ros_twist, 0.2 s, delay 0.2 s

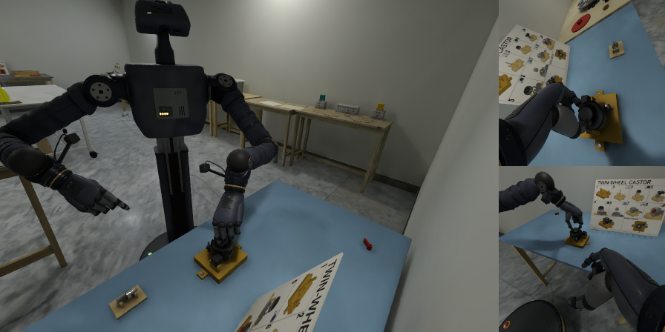R 395 -213 146, -31 53 -79, 87 50 0, 45, tips 15 5 124, 15 88 125, 6 43 74, -10 40 66, -21 39 59. L 591 48 85, 0 2 -100, -78 62 1, 11, tips 16 -28 124, 15 -64 125, 7 -44 66, -10 -40 58, -21 -40 53. Base. Camera 1045 -106 549, -81 40 -44, 42 91 5

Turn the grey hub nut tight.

right_twist: {linear: {x: 0.000, y: 0.000, z: 0.000}, angular: {x: 0.00, y: 0.00, z: 0.00}}
right_gripper: {position: 0.045}
right_thumb: {thumb_x: 0.000, thumb_y: 0.000, thumb_z: 0.000}
right_index: {index_x: 0.000, index_y: 0.000, index_z: 0.000}
right_middle: {middle_x: 0.000, middle_y: 0.000, middle_z: 0.000}
right_ring: {ring_x: 0.000, ring_y: 0.000, ring_z: 0.000}
right_little: {little_x: 0.000, little_y: 0.000, little_z: 0.000}
left_twist: {linear: {x: 0.000, y: -0.003, z: -0.001}, angular: {x: 0.00, y: 0.00, z: -1.94}}
left_gripper: {position: 0.000}
left_thumb: {thumb_x: 0.000, thumb_y: 0.000, thumb_z: 0.000}
left_index: {index_x: 0.000, index_y: 0.000, index_z: 0.000}
left_middle: {middle_x: 0.000, middle_y: 0.000, middle_z: 0.000}
left_ring: {ring_x: 0.000, ring_y: 0.000, ring_z: 0.000}
left_little: {little_x: -0.002, little_y: -0.004, little_z: -0.005}
cmd_vel: {linear: {x: 0.000, y: 0.000}, angular: {z: 0.00}}
